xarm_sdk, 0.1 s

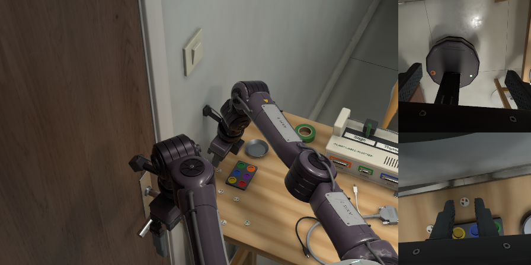R 662 -500 52, 26 3 -97, 9 -100 0, 26. L 436 -82 386, 0 0 -100, 0 -100 0, 110. Camera -73 463 1439, 44 -53 -73, -79 -61 -4
right.set_servo_cartesian([661.6, -500.3, 52.2, -179.9, -15.1, 5.3])
right.set_gripper_position(198)
left.set_servo_cartesian([436.3, -81.5, 386.4, -179.8, 0.1, 0.0])
left.set_gripper_position(850)

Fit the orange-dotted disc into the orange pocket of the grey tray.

right.set_servo_cartesian([666.7, -497.2, 41.9, -180.2, -14.6, 5.3])
left.set_servo_cartesian([437.3, -80.0, 386.1, -179.9, 0.1, 0.0])
